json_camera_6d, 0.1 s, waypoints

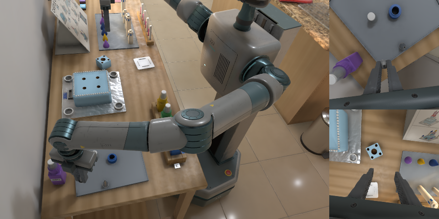R -293 -429 1262, -9 65 75, -20 -75 63, 56. L -288 236 857, -9 65 75, 97 23 -8, 14. Base. Camera 1767, 9 -65 -75
{"right": {"position": [-0.293, -0.429, 1.262], "rotation": [-0.976, 0.091, -0.197, -0.197, -0.754, 0.627], "gripper": 0.056}, "left": {"position": [-0.288, 0.236, 0.857], "rotation": [0.230, -0.721, 0.653, 0.969, 0.232, -0.084], "gripper": 0.014}, "base": [0.000, 0.000, 0.000]}

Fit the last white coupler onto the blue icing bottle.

{"right": {"position": [-0.292, -0.429, 1.262], "rotation": [-0.976, 0.091, -0.198, -0.197, -0.754, 0.626], "gripper": 0.056}, "left": {"position": [-0.244, 0.192, 0.834], "rotation": [0.148, -0.740, 0.656, 0.985, 0.168, -0.032], "gripper": 0.000}, "base": [0.000, 0.000, 0.000]}
